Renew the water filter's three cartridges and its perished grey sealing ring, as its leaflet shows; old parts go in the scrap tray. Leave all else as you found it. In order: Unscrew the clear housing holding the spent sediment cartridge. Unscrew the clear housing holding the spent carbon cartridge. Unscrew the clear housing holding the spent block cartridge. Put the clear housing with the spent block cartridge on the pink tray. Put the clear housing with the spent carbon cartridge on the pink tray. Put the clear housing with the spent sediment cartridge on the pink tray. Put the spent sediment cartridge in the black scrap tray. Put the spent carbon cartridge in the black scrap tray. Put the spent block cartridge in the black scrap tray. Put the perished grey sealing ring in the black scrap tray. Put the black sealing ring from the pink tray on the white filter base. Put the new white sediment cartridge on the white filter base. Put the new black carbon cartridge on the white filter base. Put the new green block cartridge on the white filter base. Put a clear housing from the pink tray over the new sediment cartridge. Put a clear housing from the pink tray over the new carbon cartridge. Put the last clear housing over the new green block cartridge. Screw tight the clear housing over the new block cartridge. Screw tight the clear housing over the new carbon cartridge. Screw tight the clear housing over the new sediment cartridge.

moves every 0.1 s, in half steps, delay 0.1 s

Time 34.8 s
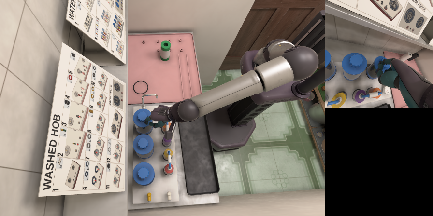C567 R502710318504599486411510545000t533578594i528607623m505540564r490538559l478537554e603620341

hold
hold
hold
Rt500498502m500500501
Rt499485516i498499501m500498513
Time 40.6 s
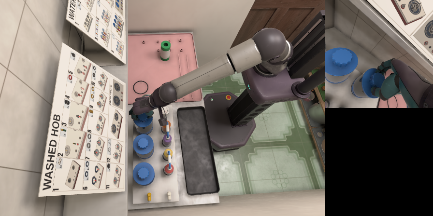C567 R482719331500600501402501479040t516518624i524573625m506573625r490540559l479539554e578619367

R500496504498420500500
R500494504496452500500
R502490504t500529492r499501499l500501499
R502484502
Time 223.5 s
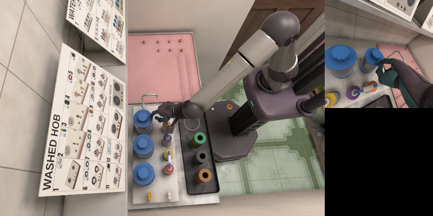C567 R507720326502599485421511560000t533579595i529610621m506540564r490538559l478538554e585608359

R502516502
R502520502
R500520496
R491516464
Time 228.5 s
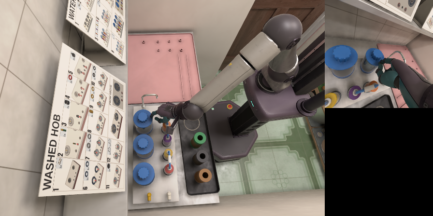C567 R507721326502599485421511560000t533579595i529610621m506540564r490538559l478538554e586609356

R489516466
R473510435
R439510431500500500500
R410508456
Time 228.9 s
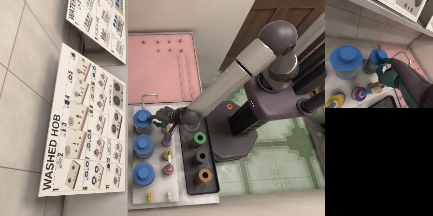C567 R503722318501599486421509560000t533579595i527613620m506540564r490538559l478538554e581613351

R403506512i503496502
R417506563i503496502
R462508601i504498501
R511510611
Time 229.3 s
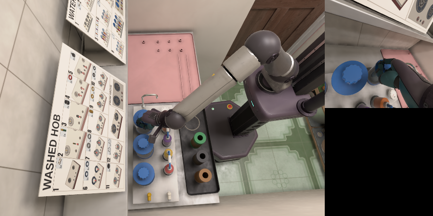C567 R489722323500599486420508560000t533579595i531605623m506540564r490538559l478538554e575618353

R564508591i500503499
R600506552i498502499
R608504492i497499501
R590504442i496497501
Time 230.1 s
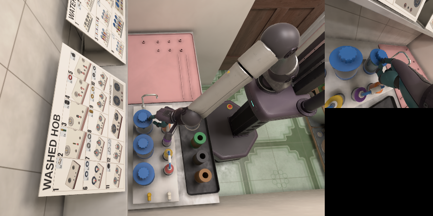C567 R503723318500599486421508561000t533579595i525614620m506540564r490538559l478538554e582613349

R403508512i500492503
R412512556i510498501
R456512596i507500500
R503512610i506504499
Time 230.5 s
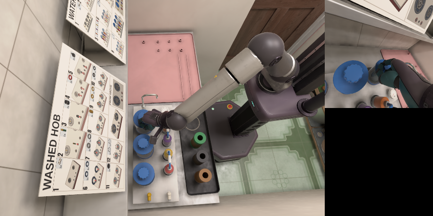C567 R489721321499599486420508559000t533579595i527589626m506540564r490538559l478538554e576617350

R522514595i503514497
R519512577t499500499i499518497
Ri493519497
Ri487523495
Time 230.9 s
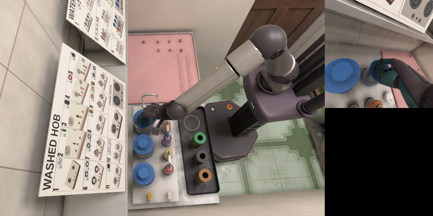C567 R492722325500599485416508554000t533578595i546592624m506540564r490538559l478538554e578614354

Ri480523495
Ri474520496
R504482504i488504499
R504450494i498497502
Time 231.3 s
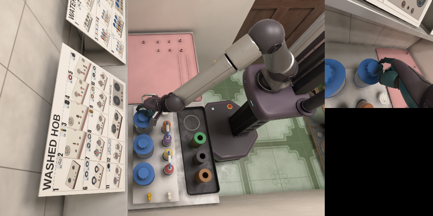C567 R491723335501599486420510559000t533578594i527616618m506540564r490538559l478538554e578614357

R509414484500498500500i502494503
R519390473500490500500i503494502
R532392451500480500500i502497501
R547406426500470500500e547466518
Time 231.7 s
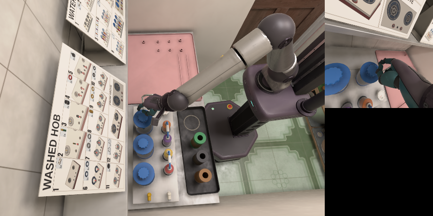C567 R493709330502599486418510557000t533578594i528610621m506540564r490538559l478538554e583610358

R556442406500464498500
R562484396500460498500
R556532406500464498500
R543574430500472500500
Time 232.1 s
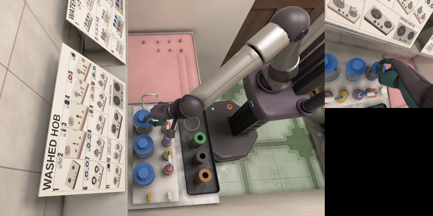C567 R504701312506599487407510536000t533578594i529610621m506540564r490538559l478538554e590605359

R526592459498482500500
R513588483
R506564496
R504534502
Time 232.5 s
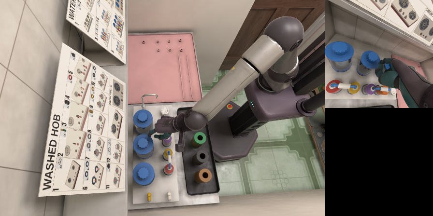C567 R507715307507599487405510529000t533578594i529610621m506540564r490538559l478538554e587608354

hold
hold
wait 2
R502504502
R502512502
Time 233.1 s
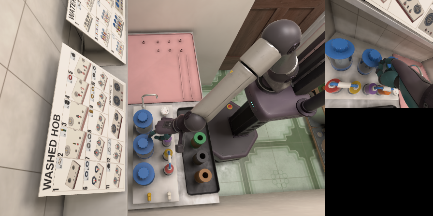C567 R507718307507599487405510529000t533578594i529610621m506540564r490538559l478538554e585610353

R502520502
R502522502
R507518482
R516516449
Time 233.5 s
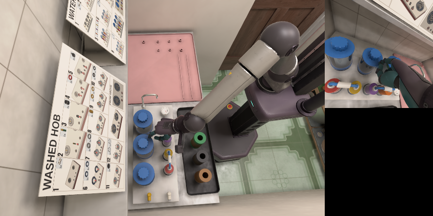C567 R507720307506599487405510529000t533578594i528611621m506540564r490538559l478538554e585610351

R505510420500500498500
R482506407i503495502
R449506428i503494502
R419508465i506497501
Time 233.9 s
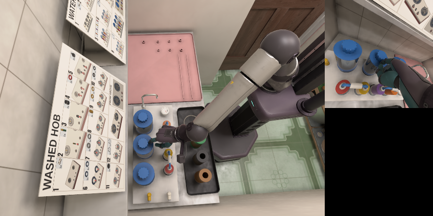C567 R506720295504599488405508530000t533578594i525609621m506540564r490538559l478538554e582616343

R415510517
R431508563i503498501
R472506587
R516506595i500498501
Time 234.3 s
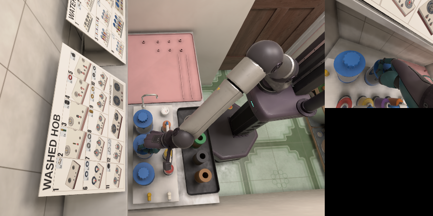C567 R493721296505599488405508529000t533578594i533610621m506540564r490538559l478538554e576620346

R559504574
R591504536
R591504488i497494503
R572506443i496493503
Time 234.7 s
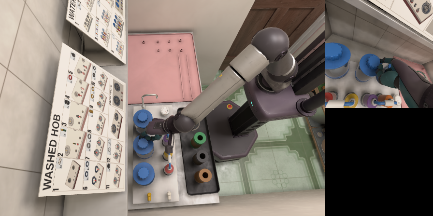C567 R502721307505599487405509529000t533578594i532613620m506540564r490538559l478538554e583612349

R533506421i496493503
R490508411i498491503
R449510432i501493502
R421510469i502495501
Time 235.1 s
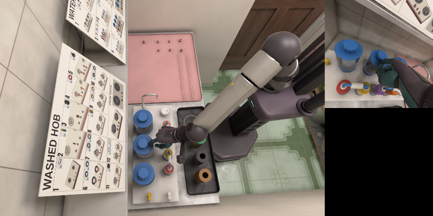C567 R506721295504599487405508530000t533578594i526608622m506540564r490538559l478538554e583616342

R417510515
R433508561i501498500
R470508587
R516506597
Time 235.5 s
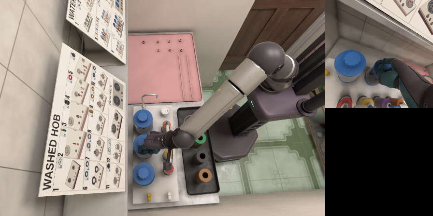C567 R494721294505599488404508528000t533578594i531606622m506540564r490538559l478538554e577620343

R559504576i497498502
R591504536i497497502
R595506488i497495502
R582506443i497494502
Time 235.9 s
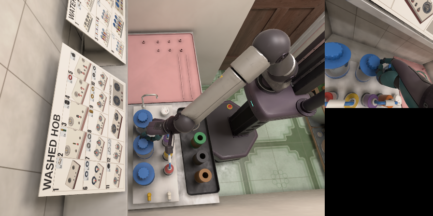C567 R500722307505599487405509529000t533578594i530612621m506540564r490538559l478538554e582614349

R541506418
R492508406i499493503
R441508426
R407510464
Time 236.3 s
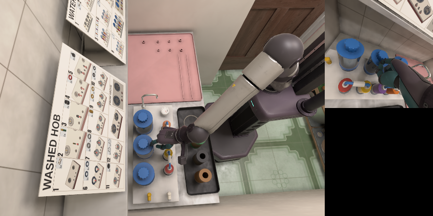C567 R507722294505599487405508530000t533578594i526608622m506540564r490538559l478538554e584616340

R403510518i502497501
R421508571
R466508599i502497500
R520508609
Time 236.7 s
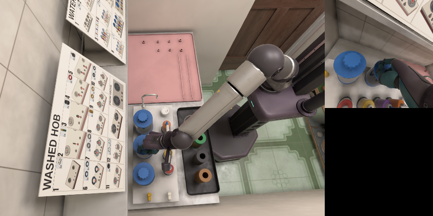C567 R493722294505599488405508529000t533578594i528606623m506540564r490538559l478538554e577621342

R568508587i499501500
R602506544i498499501
R605504488i498499501
R585504437i497497501
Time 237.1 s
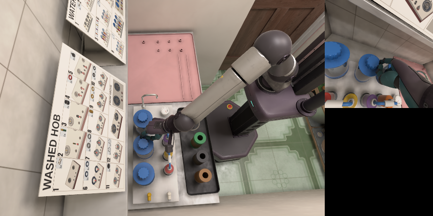C567 R502722308505599487405509529000t533578594i531611621m506540564r490538559l478538554e585612347

R540504408
R486506397
R439508421
R407508462i501495502
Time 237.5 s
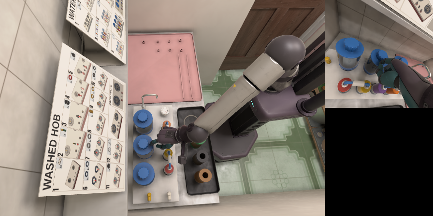C567 R508722296505599487405509530000t533578594i526611621m506540564r490538559l478538554e586614341

R405508516
R425508567
R453510582i503502500
R477512567
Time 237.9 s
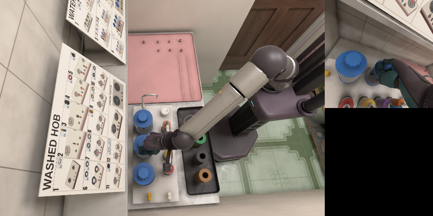C567 R494722293504599487405508529000t533578594i528601624m506540564r490538559l478538554e578621340

Ri499505499
R501508520i498504499
Ri497503499
Ri495504499
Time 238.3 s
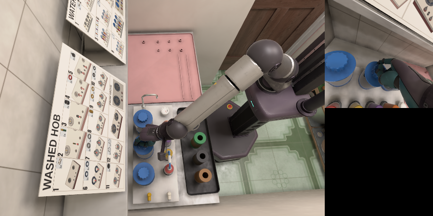C567 R491722300505599487404508528000t533578594i534606623m506540564r490538559l478538554e577620344

R500494502500500498500i495504498
R498470504500502496500i494504498
R498438506i494503498
R502404502i498501500
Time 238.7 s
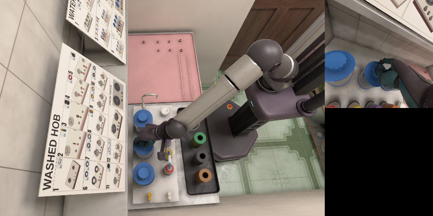C567 R491721301505599487404509528000t533578594i529610621m506540564r490538559l478538554e577620345

R510386492500498498500i501499501
R527388469500494498500
R542402448500488498500
R561434428500484500500
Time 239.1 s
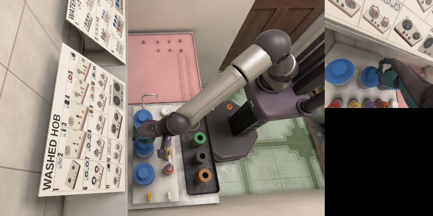C567 R492704299507599487404510528000t533578594i528610621m506540564r490538559l478538554e582614349

R571468417500482500500
R571514417500482500500
R565552427500484500500
R546584448500488500500e489522466
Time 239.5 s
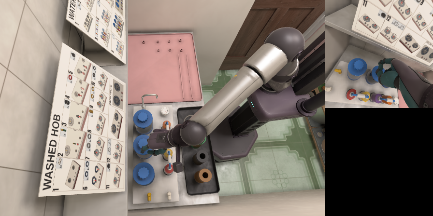C567 R504698284508599488402510517000t533578594i529610621m506540564r490538559l478538554e587611344

R529596469500492500500
R514590489
R508572498
R504544502
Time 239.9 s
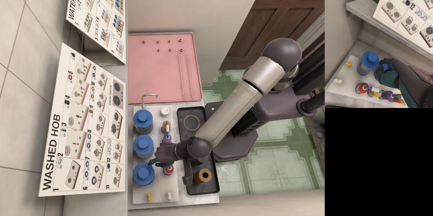C567 R509714278509599489401510513000t533578594i529610621m506540564r490538559l478538554e585616339

hold
R502504502
hold
hold
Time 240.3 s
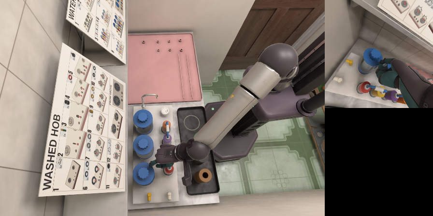C567 R509718278509599489401510512000t533578594i529610621m506540564r490538559l478538554e584617338

R502504502
R502512500
R502518500
R502520502
R507516484
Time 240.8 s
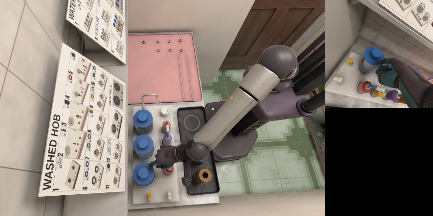C567 R509720278508599488401510513000t533578594i528610621m506540564r490538559l478538554e584617337

R516514451500498498500
R507510420
R482508407
R449508430i503496501
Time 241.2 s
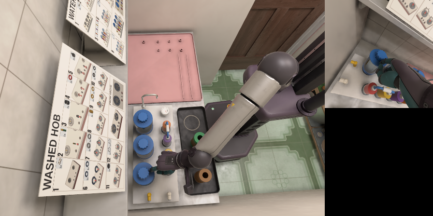C567 R509720268507599489401508513000t533578594i526610621m506540564r490538559l478538554e583622331

R421508469i504498500
R417508519i503498500
R433508563i503498501
R470508587i501498501
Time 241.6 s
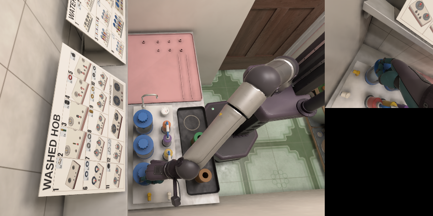C567 R496721266508599489401509511000t533578594i533610621m506540564r490538559l478538554e576630330

R514506595i499498501
R559504574i495496502
R591504536i495495502
R591506488i497495503
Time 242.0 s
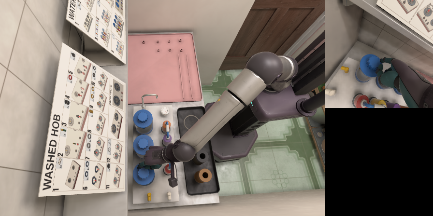C567 R501721279508599488401509512000t533578594i531614619m506540564r490538559l478538554e580621336

R572506445i497494503
R533508421i498493503
R492508414i500491503
R451510432
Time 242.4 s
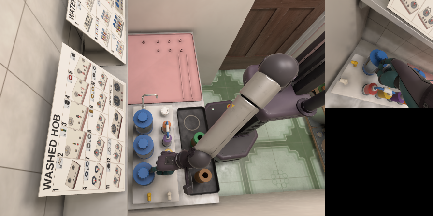C567 R509721270507599488401509513000t533578594i525611621m506540564r490538559l478538554e584620332

R423510469i502495502
R417510519i503497501
R433510563
R470510589
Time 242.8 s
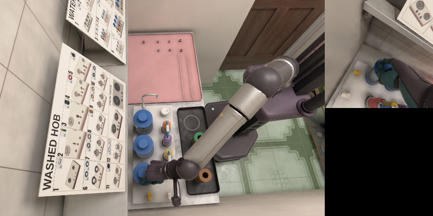C567 R498721264507599489401508511000t533578594i530606623m506540564r490538559l478538554e578630328

R514508599i499499500
R559504578i494496502
R593504536
R595506486i496494503
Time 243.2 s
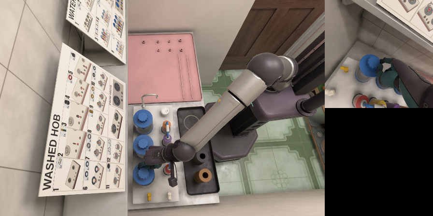C567 R499722278508599488401509512000t533578594i531612620m506540564r490538559l478538554e578624335

R582508443i497493503
R543508416
R494508404i500493502
R443508426
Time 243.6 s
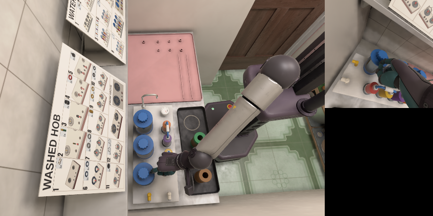C567 R510722267507599488401509512000t533578594i526610622m506540564r490538559l478538554e585623329

R409510464i502495501
R403510520
R423510571i502497501
R468508599i502497501
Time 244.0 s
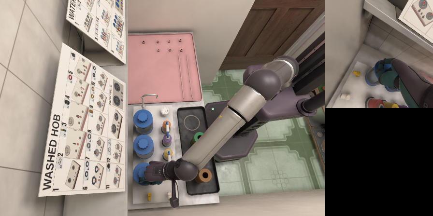C567 R496722264507599489401509512000t533578594i528606622m506540564r490538559l478538554e578631327

R520508609
R569508585i499499501
R604506544i498499501
R607506488i498500501
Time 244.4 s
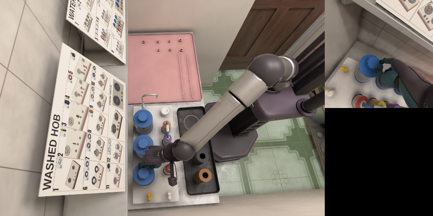C567 R499722279508599488401509511000t533578594i531609622m506540564r490538559l478538554e579624334

R587504438i497498501
R540504408i497497501
R488506397i498495502
R441508422i500495502
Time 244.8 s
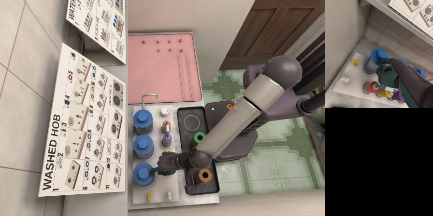C567 R510722267508599489401509512000t533578594i526612621m506540564r490538559l478538554e586623328

R407508462i501495502
R405510516i502497501
R425512569i503499500
R455512584i503502499
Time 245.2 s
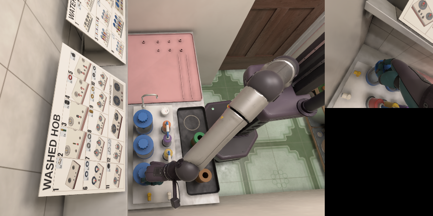C567 R497721263507599488401508512000t533578594i527601624m506540564r490538559l478538554e579631325

R477512569i500504499
Ri495507498
R495508532i492507498
Ri493506498
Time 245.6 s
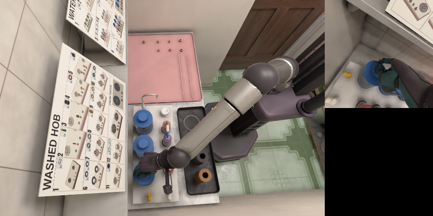C567 R492722272508599488401509510000t533578594i534607622m506540564r490538559l478538554e576629331

Ri494504499
R502494500500500500500i495502500
R498470504500502498500i494501500
R496440506
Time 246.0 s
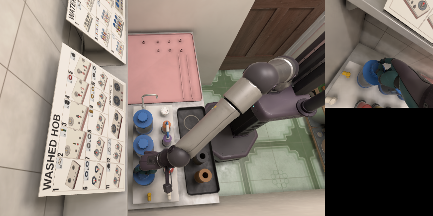C567 R493722273508599488401509511000t533578594i529612620m506540564r490538559l478538554e576629331

R500406508502502498500i499499501
R509388512504502500500i503498501
R529388523508500504500
R549400534510500506500
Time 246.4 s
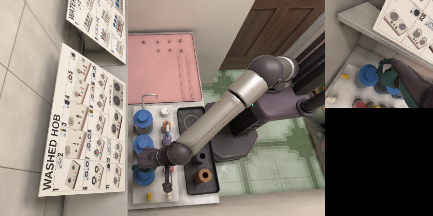C567 R493707274508599489401509512000t533578594i527611621m506540564r490538559l478538554e578624334

R570432551512498508500
R582462559514500511500
R578488559512500508500
R562500549510500506500
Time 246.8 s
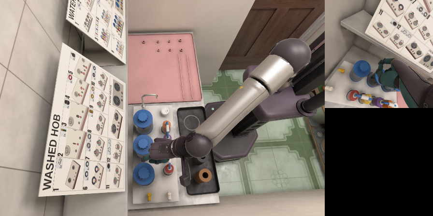C567 R504696282502600496401503512000t533578594i529610622m506540564r490538559l478538554e590612339

R539504532508500504500
R517502515504500502500
hold
hold
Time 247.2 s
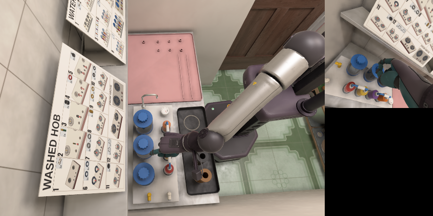C567 R510697287500600500401500512000t533578594i529610622m506540564r490538559l478538554e597607341

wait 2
Rt500498502
Rt499485516i498499501m500498512r500498504l500499501
Rt494456530i495498502m499511540r499499529l502494512
Rt489429529i493496503m499541557r497526557l500506541
Rt486428514m498565546r497562557l496540553
